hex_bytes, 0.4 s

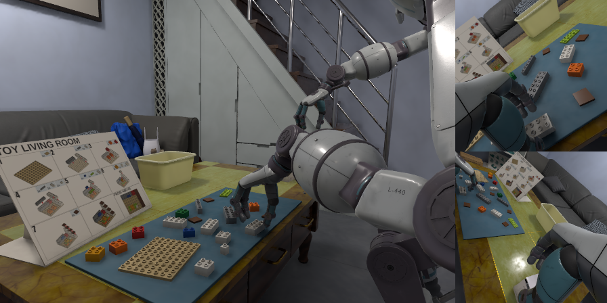R 378 93 1341, 0 100 0, -98 0 -20, 50, tips 22 23 153, 30 93 155, 6 93 154. L 83 318 801, -2 100 1, 83 3 -55, 48, tips 22 -24 153, 34 -92 155, 9 -92 154. Camera 369, 0 16 99, 100 -1 0

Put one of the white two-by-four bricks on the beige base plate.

8008018008008008009538008008008008008008008008008017F087780080080097F800800800800800800800800800
